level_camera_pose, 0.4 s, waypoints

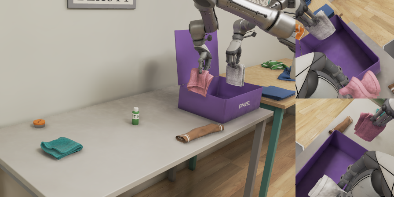R 552 395 1960, 25 95 16, -68 29 -67, 6, tips 17 42 133, 25 64 136, 6 64 136, -11 59 132. L 311 394 1722, -17 95 -26, -68 -30 -67, 7, tips 17 -42 132, 25 -64 135, 7 -66 135, -12 -62 132. Base. Camera 667, 2 31 95, 100 -7 0
R638599740525595516432529433006t500500500i500500500m500500500r500500500 L578599681483595474432470433007t500500500i500500500m500500500r500500500 B500500500

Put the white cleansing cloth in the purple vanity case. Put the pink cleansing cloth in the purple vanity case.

R638599740525595517432529433000t501517494i498486495m500492497r500498500 L578599680483595475432470433000t501485494i499511496m500506497r500502500 B492431500
